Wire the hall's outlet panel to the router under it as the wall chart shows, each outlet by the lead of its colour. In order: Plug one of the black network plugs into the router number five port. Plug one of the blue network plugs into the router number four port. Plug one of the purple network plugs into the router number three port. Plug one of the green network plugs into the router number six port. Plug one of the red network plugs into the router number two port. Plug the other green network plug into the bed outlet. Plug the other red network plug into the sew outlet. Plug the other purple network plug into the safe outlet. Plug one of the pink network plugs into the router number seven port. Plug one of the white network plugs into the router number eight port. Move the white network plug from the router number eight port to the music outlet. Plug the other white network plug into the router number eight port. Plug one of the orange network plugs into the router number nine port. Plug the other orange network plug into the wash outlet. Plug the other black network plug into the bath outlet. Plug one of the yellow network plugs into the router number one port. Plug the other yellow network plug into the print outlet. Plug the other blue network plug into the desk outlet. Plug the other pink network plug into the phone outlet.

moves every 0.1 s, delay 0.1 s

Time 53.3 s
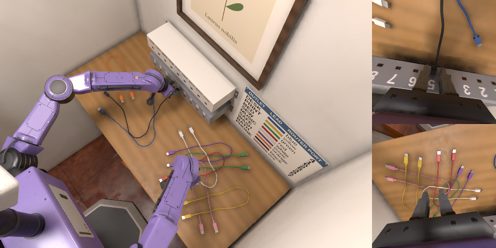C566 R504763308508599507438500578026e473667236 L488773415539587531437500578027e387711378

L478472485500498500500
L476473486500495500500
L477482495500490500500
L479492505500486500503e488492501
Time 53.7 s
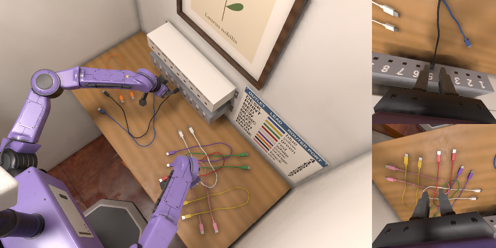C566 R504763308508599507438500578026e473667236 L480764410538586533435500576027e378704380

L481501513500482501500e496496500
L483505517500479501503e501498499
L484506519500478500500
L483507520500478500500
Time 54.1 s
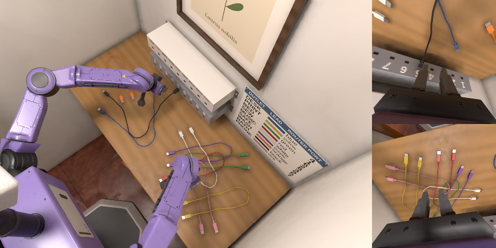C566 R504763308508599507438500578026e473667236 L474764415530587540419500559031e376702380

L483507520500478500500
L483508519500478500503
L483511519500478500500
L483515518500479500500
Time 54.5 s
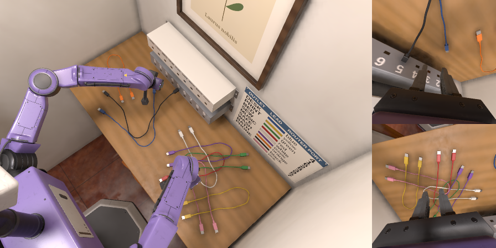C566 R504763308508599507438500578026e473667236 L468767422518587547406501535034e378701379

L484526518500479501500e512511499
L485537516500481501500e514517500
L488545513501484500500e515521501
L491546510501488500500
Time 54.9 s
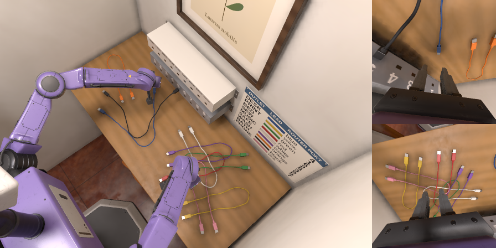C566 R504763308508599507438500578026e473667236 L462777428505587549401500511034e382704379

L494537506501493500500
L497525503500497500500
L499512500
L500505500
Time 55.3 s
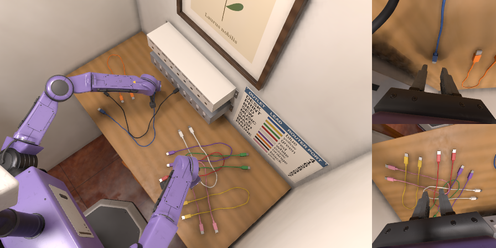C566 R504763308508599507438500578026e473667236 L461789430501587550400500502034e386710378

hold
hold
hold
L500504500500499500500
L500509501
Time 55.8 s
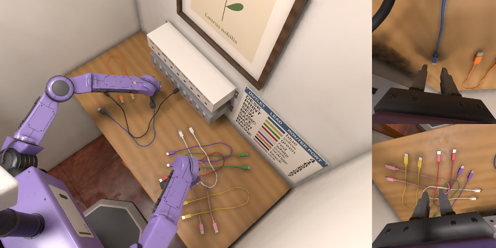C566 R504763308508599507438500578026e473667236 L461790430501587550400500503034e386711378

L500517502500498500500
L501522502500498500500
L500524502500498500500
L501521501
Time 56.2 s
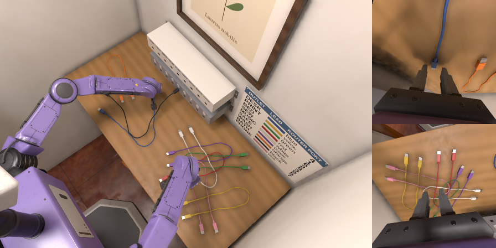C566 R504763308508599507438500578026e473667236 L461796431500587550400500500034e388713378

L500514500e503510500
L500508500e499508501
L500504500e499503500
Le499501500
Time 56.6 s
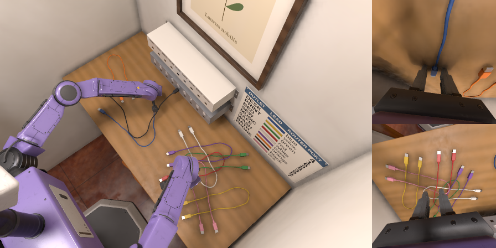C566 R504763308508599507438500578026e473667236 L461801431500587550400500500034e390717378

hold
hold
hold
L500501500500500500466
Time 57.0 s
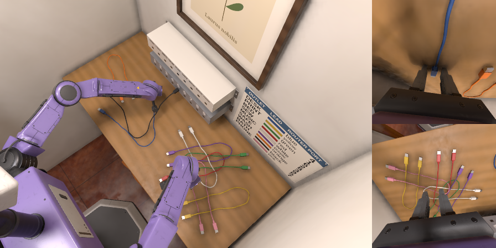C566 R504763308508599507438500578026e473666236 L461801431500587550400500500034e390717378

hold
hold
hold
hold
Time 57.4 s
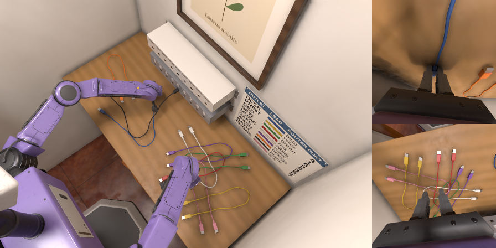C566 R504763308508599507438500578026e473666236 L461801431500587550400500500014e390717378

hold
L499498500
L499493500
L500482500
L501471499500501500500
L502459497500504500500
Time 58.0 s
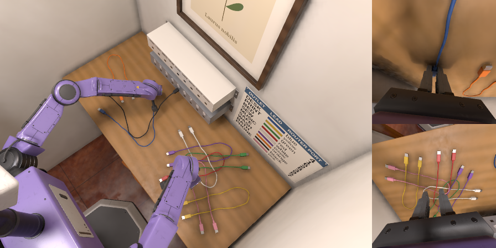C566 R504763308508599507438500578026e473666236 L461799431500587550400500500014e389716378

L503450495500508500500e482476503
L505446492500514500500e477476504
L507448489499518500500e476477503
L508455488500521501500e477482503
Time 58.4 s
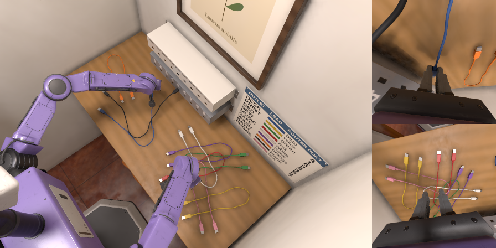C566 R504763308508599507438500578026e473667236 L462783429505586550400501509014e383708379

L509464486500523501500
L509478486500523500500
L509489485500523500500
L508497486500523500500
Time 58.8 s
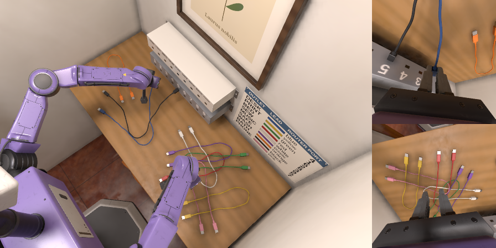C566 R504763308508599507438500578026e473667236 L465769425517587547406500535014e376702380

L508500485499524500500
L509501485499524500500
L509502485500523500500e488510505
L511505490500520500500
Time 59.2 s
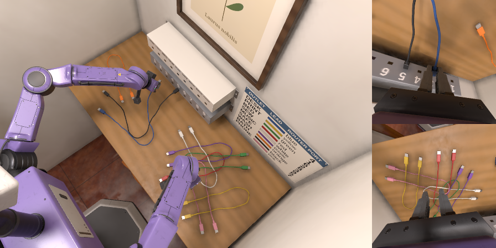C566 R504763308508599507438500578026e473667236 L468768419530587540420500560014e371703382

L514509496500516499500
L518514504500511499500
L520516510
L517514511500503500500
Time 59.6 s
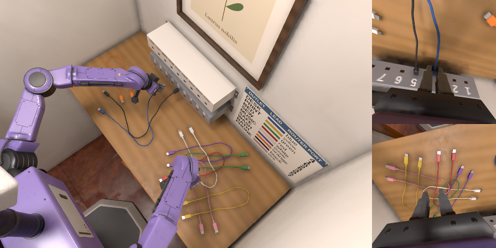C566 R504763308508599507438500578026e473667236 L472771417538587533435500576014e371707383

L511509509
L505504505
L502501502
hold
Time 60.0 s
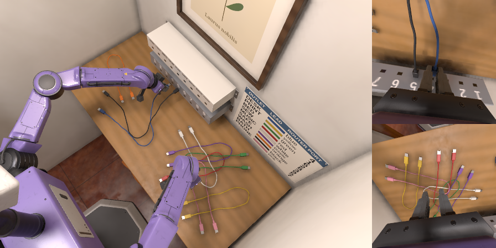C566 R504763308508599507438500578026e473667236 L477775421539587531437500578014e377710382

hold
hold
L502499502
L505499504
L508499506
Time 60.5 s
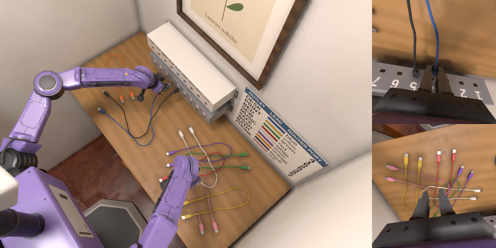C566 R504763308508599507438500578026e473667236 L477775421539587532437500577014e377710382

L510500507
L511499508501500499500
L511499509
L512500511502500498500
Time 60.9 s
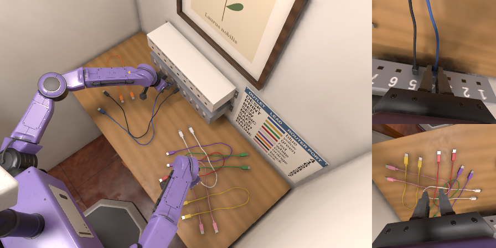C566 R504763308508599507438500578026e473667236 L480775423539587531437500577014e381711381

L513500512
L514500512502499497500
L512500510
R503502502 L509500508502499497500
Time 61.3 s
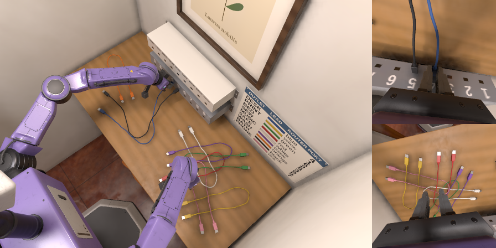C566 R503762308508599507437500578026e473667236 L482775425538587531437500578014e385713379

L505501504501500498500e496502502
L501501501501500499500
L498500498500500500500
L497500498
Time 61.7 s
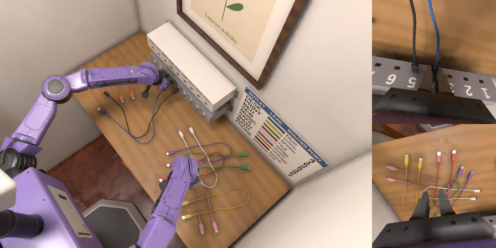C566 R504762308508599507438500578026e473667236 L482775425539587532437500577014e384713380

hold
hold
hold
R499500500 L498500498500500500509
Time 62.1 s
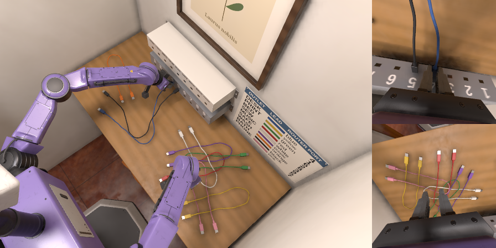C566 R504763308508599507438500578026e473667236 L482775425539586532437500577014e383712380

hold
L499500498499500501512
L499500498499500501500
hold
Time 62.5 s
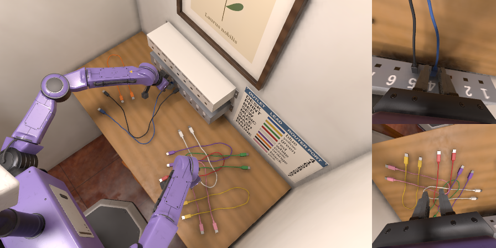C566 R504763308508599507438500578026e473667236 L482775424539586532437500577027e382712380

hold
L499498500
L497494498
L492487494
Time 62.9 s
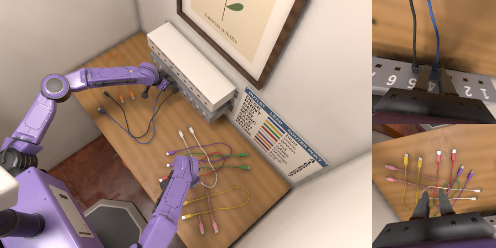C566 R504763308508599507438500578026e473667236 L482775424538587532437500577027e382712380

L487480489
L480473484
L474470478e465481504
L467471472e458483504
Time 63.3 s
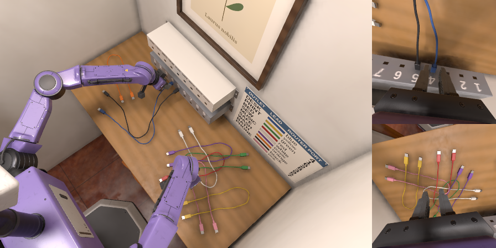C566 R504763308508599507438500578026e473667236 L478769421539587532436500577027e377708381

L461475467e453487503
L458481465e451492502
L456485464
L462489468
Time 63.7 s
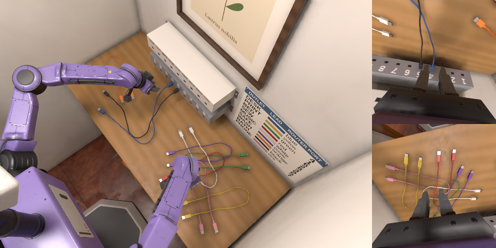C566 R504763308508599507438500578026e473667236 L465760411539586532437500577027e361702383

L471493475
L481497484
R501500500 L491499492
hold
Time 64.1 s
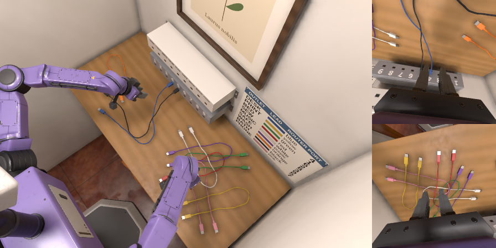C566 R504763308508599507438500578026e473667236 L453756401539586532437500577027e349702382

hold
hold
hold
B504500500
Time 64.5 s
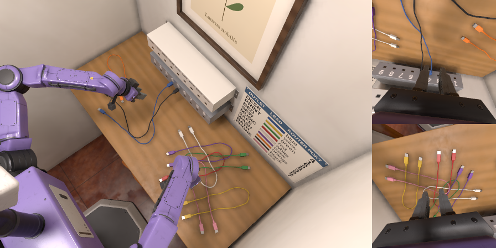C566 R504763308508599507438500578026e473667236 L453756401539587532437500577027e348702382

B517500500
B531500500
B539500500
B535500500
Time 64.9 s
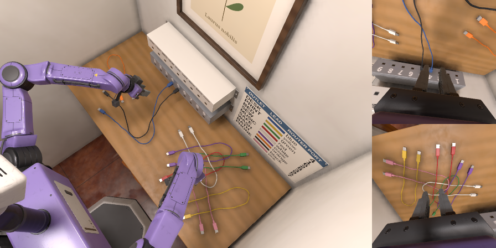C566 R510762313509599507438500578026e478667240 L459756405539586532437500577027e353702386

B522500500
hold
hold
hold
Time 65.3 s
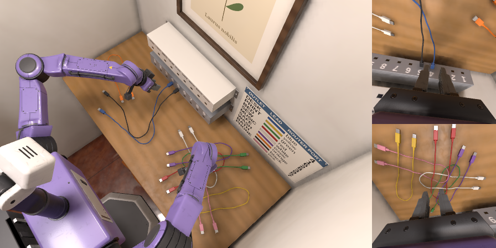C566 R518764319508600506438500578026e486667247 L467757412538587531437500577027e361702393

hold
hold
hold
hold
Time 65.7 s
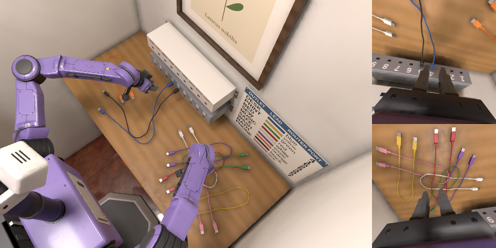C566 R517763319508599507438500578026e486667247 L466757411538587531437500577027e361702392

hold
R503504497 L499499497500503500500
R510513496500499500500 L503502496500506500500
R520525493500498500500 L506505493500512500500
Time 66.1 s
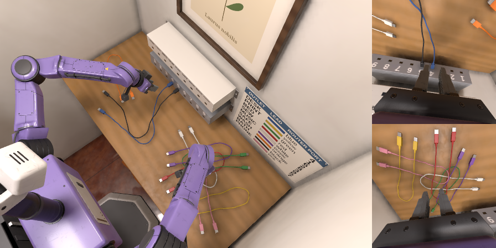C566 R517763318508599507438500578026e486667247 L465756410539587531437500578027e361702393

R527533489500497500500 L507505489500517500500
R531539486500497500500 L507505485500520500500
R532542485500496499500 L507505484500522500500
R528543487 L508506483500523500500
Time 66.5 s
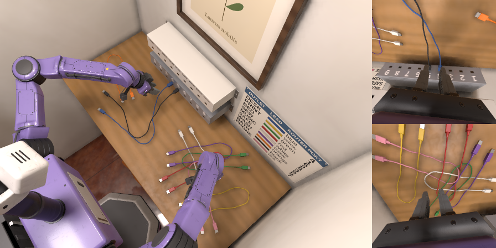C566 R527775314508599507435500576026e492672247 L468758406544587522455500589027e360704393

R522541490500498499500 L508506484500523500500
R513532494e514518504 L507506484499523500500
R506521497 L506506484499523500503
R501511499 L506506484499523500500
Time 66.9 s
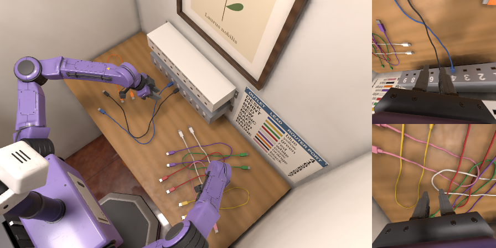C566 R534789311508599507433500574026e499680249 L471760401549587509482500598027e360706394

L507505483500523499500e505510503
R500501500500499500500 L507506483500523499500
R500500500 L506506484500523500500
L506506484500523500500
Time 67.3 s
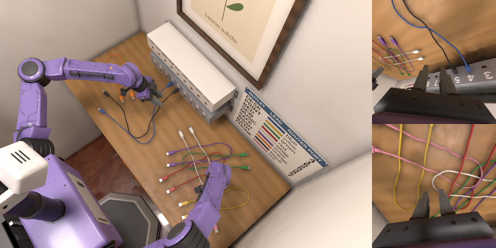C566 R534791311508599507433500574026e500682250 L473762395550587495510500599030e362709394

L506506483500523500500
R500500500 L505506483500523500500
L505506484499523500500
L505505485499523500500
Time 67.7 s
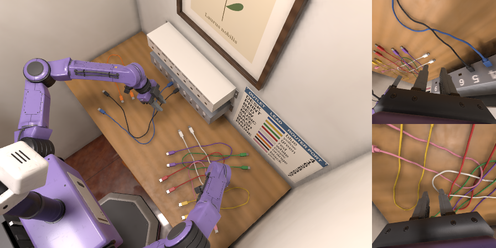C566 R534791311508599507432500574026e500682250 L475764389546587481538500592030e366710395

L505506484500523500500
L505506484500523499500
L505506484500523499500
L504506484500523500500e519510501
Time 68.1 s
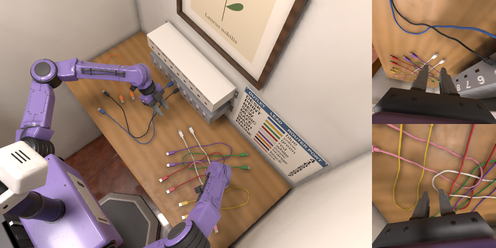C566 R534791311508599507433500574026e500682250 L477767383539587469563500578030e371712395

L504505484500523500500e520508500
L504506485500522500500e521507499
L504506485500522500500e522505498
L504506485500523500500
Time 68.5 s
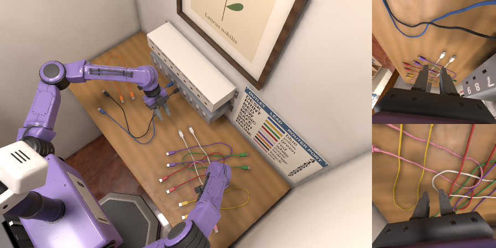C566 R534791311508599507432500574026e500682250 L478769378529587459582500558030e378714395

L504506485500523500500
L504506485500523500500
L504506485500523500500
L504506486500523500500
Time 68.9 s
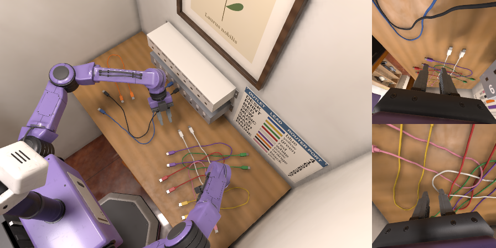C566 R534791311508599507433500574026e500682250 L479771373516587453595500532030e386716394

L503506486499523500500
L503506486500522500500
L503506486500522500503
L504506487500523500500e524508490
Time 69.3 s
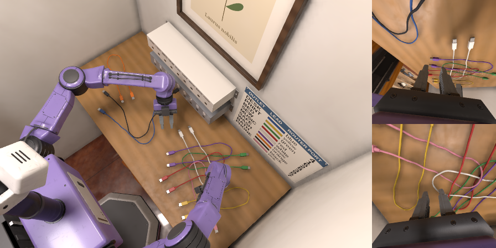C566 R534791311508599507433500574026e500682250 L480773368502587450600500504030e395717391

L504506487500523500500
L504506487500523500500
L503506487500523500500
L503505487500523500500
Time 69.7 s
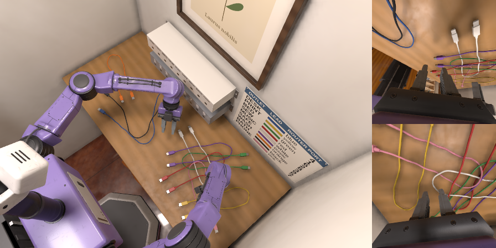C566 R534791311508599507433500574026e500682250 L482775363488586451597500476033e404720387

L503506488500523500500
L504506488500522500500
L504506488500522500500
L504506488500523500500
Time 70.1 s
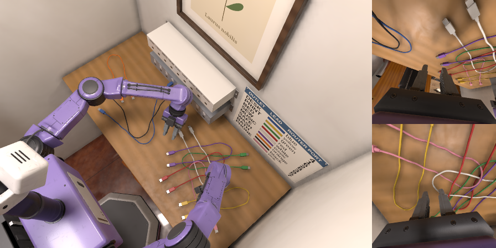C566 R534791311508599507433500574026e500682250 L483777359475586456587500450033e412721382

L504506488500523500500
L504506488500523500500e521506481
L504506489501523500500e519506481
L505506489501523500500e518507481
